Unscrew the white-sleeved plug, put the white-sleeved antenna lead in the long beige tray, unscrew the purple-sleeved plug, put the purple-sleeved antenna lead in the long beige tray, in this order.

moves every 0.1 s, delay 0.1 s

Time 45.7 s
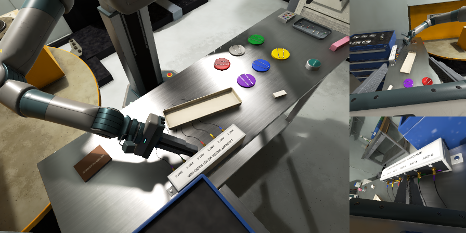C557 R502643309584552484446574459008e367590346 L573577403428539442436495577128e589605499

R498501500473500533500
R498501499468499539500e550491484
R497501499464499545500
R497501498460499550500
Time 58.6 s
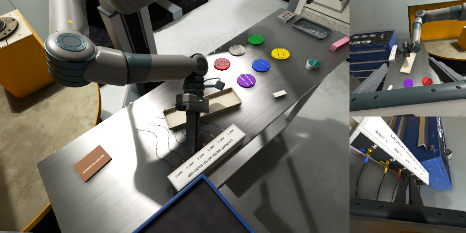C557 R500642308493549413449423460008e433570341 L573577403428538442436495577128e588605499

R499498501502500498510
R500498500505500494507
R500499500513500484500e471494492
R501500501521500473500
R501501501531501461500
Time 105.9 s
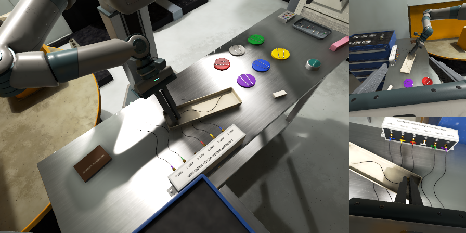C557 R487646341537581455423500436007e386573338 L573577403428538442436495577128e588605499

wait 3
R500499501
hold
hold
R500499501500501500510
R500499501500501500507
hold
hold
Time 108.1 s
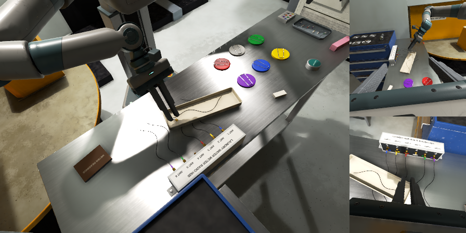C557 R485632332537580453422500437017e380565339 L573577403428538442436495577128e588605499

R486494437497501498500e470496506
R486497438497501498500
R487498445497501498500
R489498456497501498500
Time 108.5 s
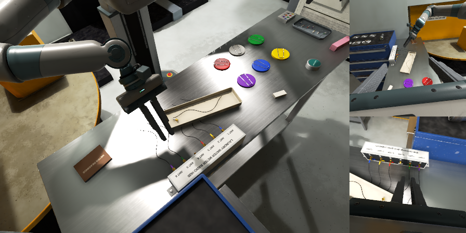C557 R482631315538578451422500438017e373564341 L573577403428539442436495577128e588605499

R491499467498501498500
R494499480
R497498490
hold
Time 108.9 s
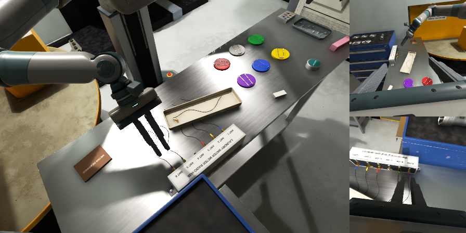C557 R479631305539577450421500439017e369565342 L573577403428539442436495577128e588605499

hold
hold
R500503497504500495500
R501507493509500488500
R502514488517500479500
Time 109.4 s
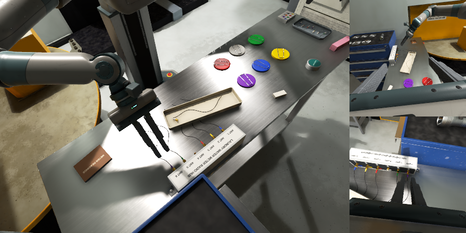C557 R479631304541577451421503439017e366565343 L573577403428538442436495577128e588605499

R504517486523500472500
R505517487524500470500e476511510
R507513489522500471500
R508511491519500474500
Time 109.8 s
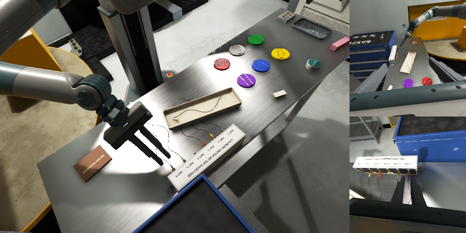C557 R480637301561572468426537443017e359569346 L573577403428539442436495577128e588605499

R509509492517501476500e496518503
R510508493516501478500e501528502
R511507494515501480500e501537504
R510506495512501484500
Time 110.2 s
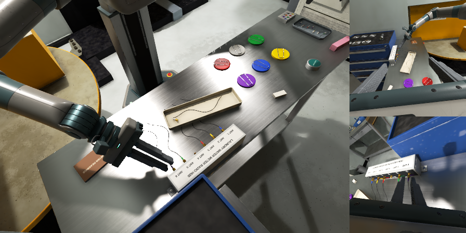C557 R483640299576561479438561451017e358573347 L573577403428539442436495577128e588605499

R509505497508501488500
R507503499
R505501501502501496483
hold
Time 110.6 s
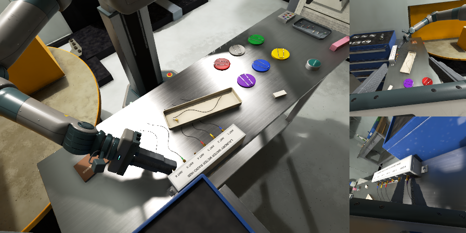C557 R486642297585551484447575459017e358582348 L573577403428539442436495577128e588605499

hold
R501499501500500500500
hold
hold
hold
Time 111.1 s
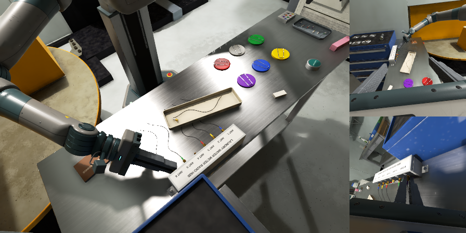C557 R486642297585550484448576460008e358583348 L573577403428539442436495577128e588605499

R501500501498500503500
R500500501495500506500
R500501501491500511500
R500501501488499515500
R500501501486499517500e516472490
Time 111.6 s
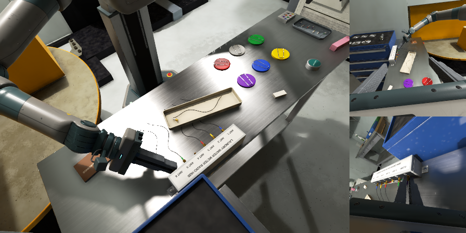C557 R486642297581555481443569456008e360577347 L573577403428539442436496577128e588605499

R500501501485499518500
R500502501483499522500
R499502501479500527500
R499502500475500532500e536490487
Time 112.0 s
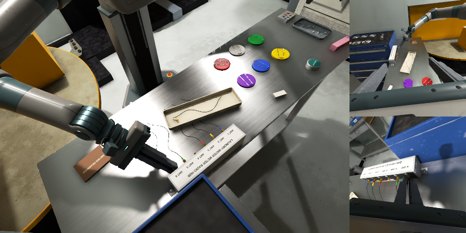C557 R486643297568567472431548446008e364571344 L573577403428539442436495577128e588605499

R498502500470500537500e550487484
R498502499465499544500e568485482
R497501498461499549500e588484482
R497500498459499553500
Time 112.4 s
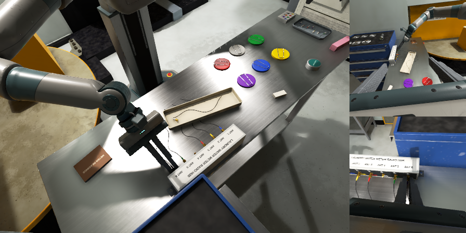C557 R485643296538576448420498439007e382567339 L573577403428539442436495577128e588605499

R497499499460499551500
R497498500465499545500
R497498500473499535500
R497498501483499522500
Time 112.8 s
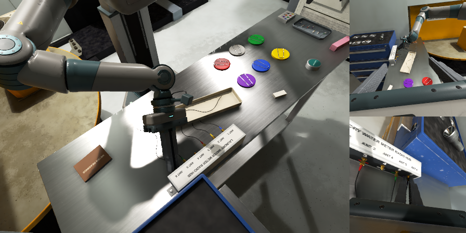C557 R485643296500558419439436454007e411567337 L573577403428538442436495577128e588606499

hold
hold
hold
hold
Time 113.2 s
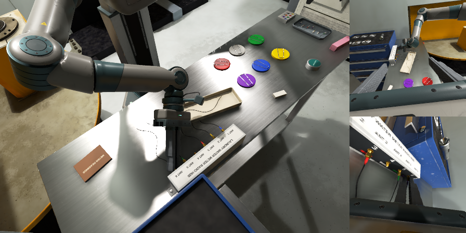C557 R484642295494549413449424461007e416568337 L573577403428538442436495577128e588606499

hold
R499499501502501498510e500498500
R500500500505501495508e493497499
R500501500513500485500
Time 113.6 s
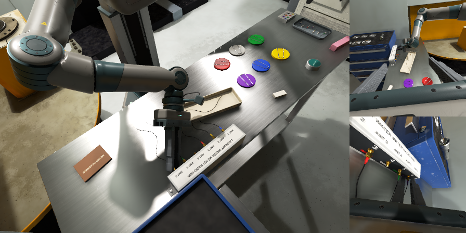C557 R484642296494551414448425460015e415567337 L573577403428538442436495577128e588605499

R501502500522500474500
R501502501532500461500e420496498 Le500499498
R502501503539500452500
R502499504542500446500
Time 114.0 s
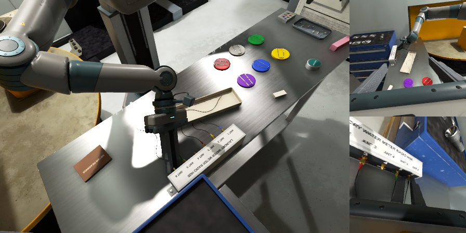C557 R485644296514571431428459444015e396566337 L573577403428538442436495577128e588605499

R503496505543500445500
R503493503538500451500
R503491501530500459500
R502492501524500467500
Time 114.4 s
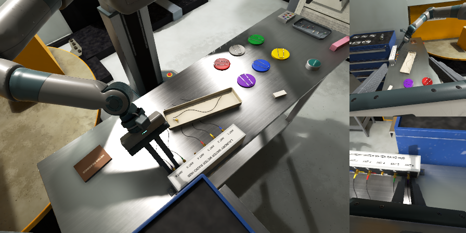C557 R486644297553575462423524441015e370570342 L573577403428539442436496577128e588605499

R502494501520500472500
R501495501519500475500e481512508
R501495500517500477500e484518508
R500496500516501478500e486529509
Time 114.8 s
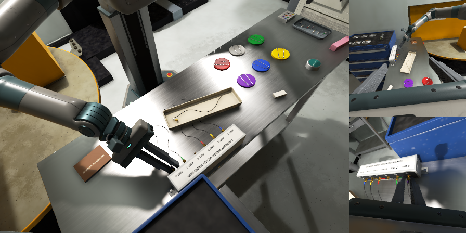C557 R486643297573564477435556450015e362573345 L573577403428539442436495577128e588605499

R500497500515501479500e488536510
R500497500514501482500
R500496500511500485500
R500496500507500490485
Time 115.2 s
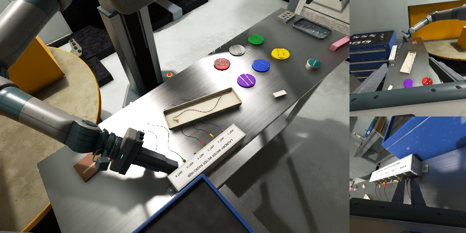C557 R486643297584553484446573459015e359581348 L573577403428539442436495577128e588605499

hold
R499499502499500501500
R499500501494500507500
R499500501490500512500
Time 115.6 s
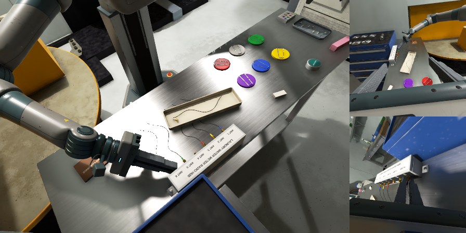C557 R487642297586549485449577461008e358584349 L573577403428539442436495577128e588605499

R499500502487500515500
R499500502486500517500e513468490
R499500502486499518500
R498501502484499520500
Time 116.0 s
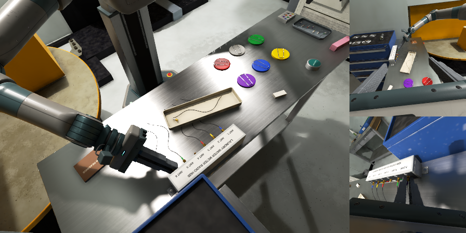C557 R486643297576561477437560451008e361575346 L573577403428539442436495577128e588605499

R498501502480499525500
R498501501476500530500e532490488
R498501501472500535500
R497502500467499541500e562483482
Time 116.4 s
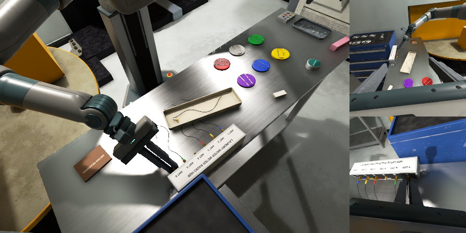C557 R486643296555574461423526441008e369571343 L573577403428539442436495577128e588605499

R497501499462499548500
R496499499459499552500
R496498499458499553500e606494490
R496497500463499548500
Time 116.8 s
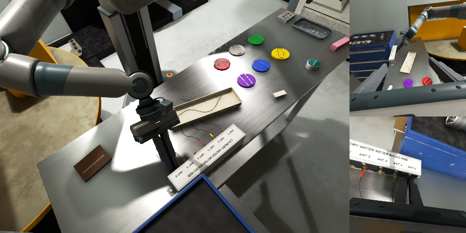C557 R485643296521572434424469442007e386567338 L573577403428539442436496577128e588605499

R497497501470500540500
R497497502480500527500
hold
R498498503
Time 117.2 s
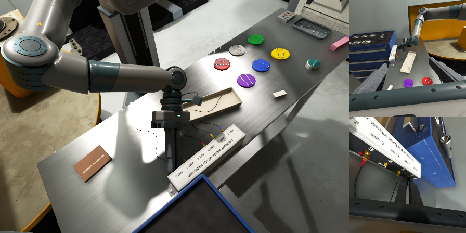C557 R484643295494550414447425460007e415568337 L573577403428538442436495577128e589606499

R498498503499500503500
hold
hold
R499498502501500499510
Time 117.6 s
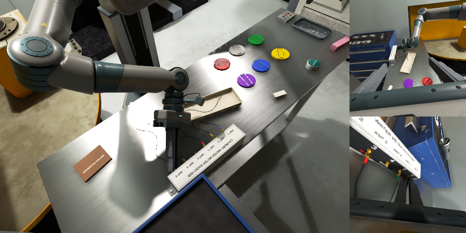C557 R484643295493549413449424461007e416568337 L573577403428538442436495577128e589606499

R500499502505500495508
R500500502513500485500
R501501502522500473500e448497497
R501502503531500461500
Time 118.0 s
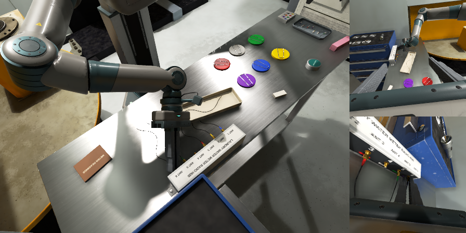C557 R484643295498556417443431455007e413568337 L573577403428538442436495577128e589606499

R502502504539500452500
R502501504543500447500e402506511
R503497504544500445500e406509517
R503493504537500451500e427510517
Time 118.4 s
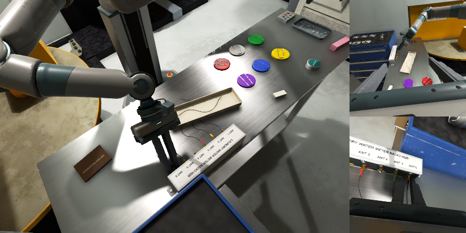C557 R485645296535578448421495439015e380568339 L573577403428538442436495577128e588605499

R503491502529500460500e447509515
R503492502523500469500e466507511
R502495502520500474500e477505508
R501496501518500476500e482507507
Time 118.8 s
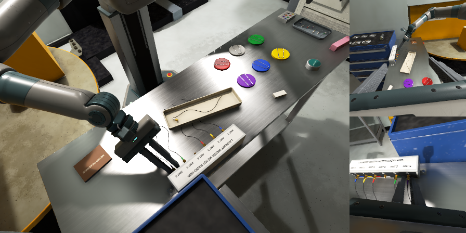C557 R486644297562572467427537443015e367570343 L573577403428539442436495577128e588605499

R501496501517500478500e487515506
R500496500516501479500e488524507
R501496500515501480500
R500496500514501481500
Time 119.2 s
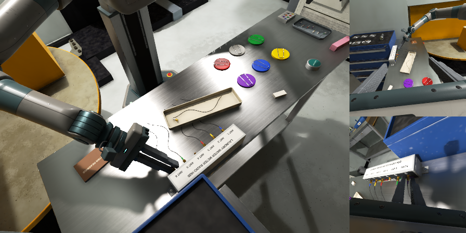C557 R486643297577560480438563453015e362573345 L573577403428539442436495577128e588605499

R500496500511500484500
R500496500508500488485
R500497501
R500498501501500497500
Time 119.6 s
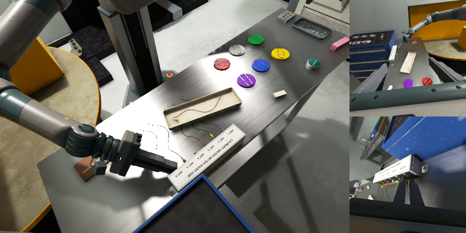C557 R487642297586548486450578462008e358584349 L573577403428539442436495577128e588605499

R500499501497500504500
R499500501492500509500
R499500501489500514500e510471491
R499500501487500516500
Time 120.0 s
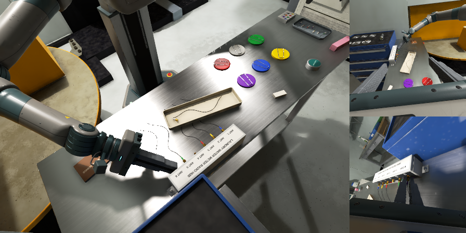C557 R486643297583553483445572457008e359579347 L573577403428539442436496577128e588605499

R499500501486500518500e516471490
R499500501485500518500
R499501501483499521500
R498501501479499526500e525487490
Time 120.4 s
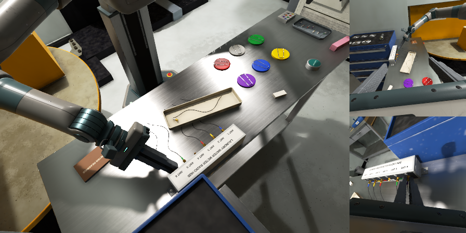C557 R486643297573564475434555449008e362572345 L573577403428539442436495577128e588605499

R498501500475500531500
R498501500471500536500e546486485
R497501499466499543500e567483482
R497500499461499549500
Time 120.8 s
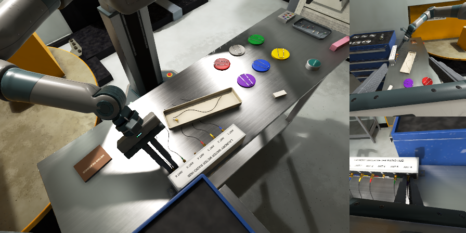C557 R486643296544576452421508440008e375567340 L573577403428539442436495577128e588605499

R496499499459499552500
R496497499459499552500e607495493
R497496501465499545500e596500500
R497496502472499536500e578503504
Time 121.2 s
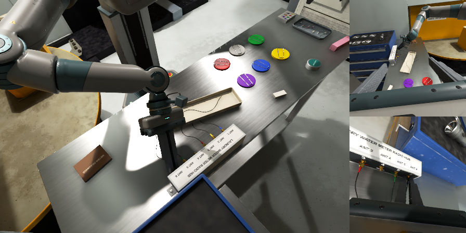C557 R485643295508565425432449448007e397565337 L573577403428538442436495577128e589606499

R498497502482500523500
hold
hold
hold
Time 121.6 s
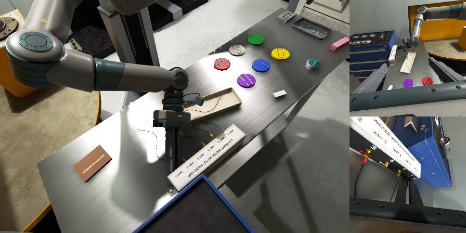C557 R484643295493550413448424461007e417565337 L573577403428538442436495577128e589606499

hold
R499498503500500501500
R499498503501500500510
R500498502502500498508
R500499502506500494500
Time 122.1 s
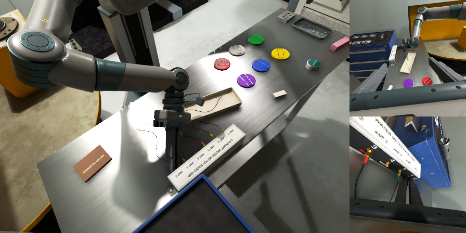C557 R484642295493549413449424461017e417565337 L573577403428538442436495577128e589606499

R501502501514500484500
R501503501523500472500
R501503502532500460500e416498498
R501501503539500451500
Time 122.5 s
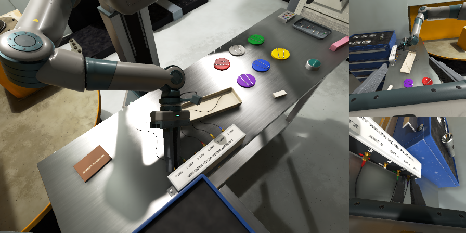C557 R485643296503562422436441451015e403565336 L573577403428538442436495577128e589606499

R503499504543499446500
R504496505543499445500e401519518
R503493503537499452500e425521518
R502492501529500461500e448515515
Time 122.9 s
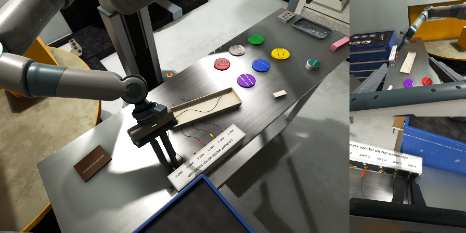C557 R485645297536578449421497439015e380567339 L573577403428538442436496577128e588605499

R502492500522500469500
R502494501519500473500
R501495501518500476500
R500496500517500477500e486517507
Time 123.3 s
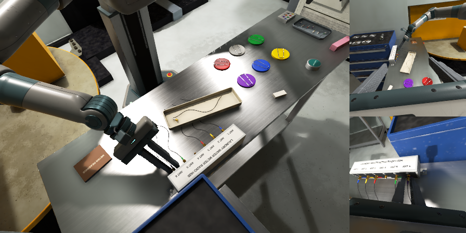C557 R486644297567569472430546445015e364571344 L573577403428539442436495577128e588605499

R500496500516501479500e487526508
R500497500515501480500e487535510
R500497500514501482500
R500496500511501485500
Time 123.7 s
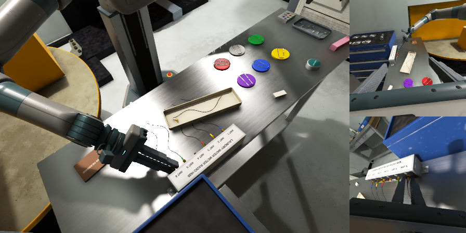C557 R486643297581556482442569456015e359580347 L573577403428539442436495577128e588605499

R500496501507500489485
hold
R500499501500500499500
R500499501496500506500
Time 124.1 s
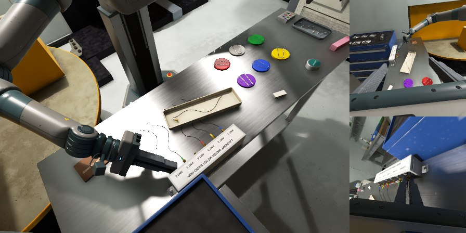C557 R487642297587548486451578462008e358585349 L573577403428539442436495577128e588605499

R499500501492500511500
R499500501488500515500
R499500501486500517500e513467490
R499500501485500517500e516470490
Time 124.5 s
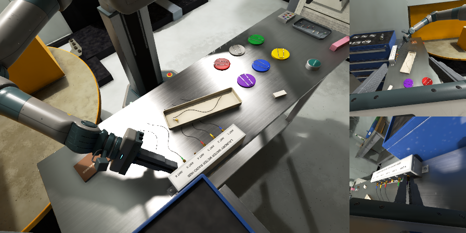C557 R486643297581556481442568456008e360577346 L573577403428539442436496577128e588605499

R498500501485499518500
R498500501482499522500
R498501501478499528500
R498500500474500532500
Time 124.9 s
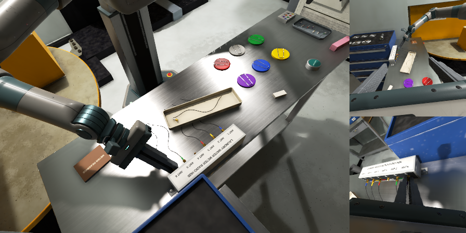C557 R486643297567568471430546446007e365571344 L573577403428539442436495577128e588605499

R497501500470500538500e552487484
R497500499464499544500e573484482
R496500499460499550500
R496499499458499553500e606490488 Le500499497
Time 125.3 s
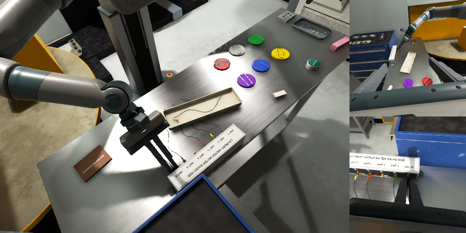C557 R485643296536576446421494440007e383566338 L573577403428539442436495577128e588605499

R496498500461499550500e605496495
R497497501467499543500
R497497502476499532500
R498497502486500520500
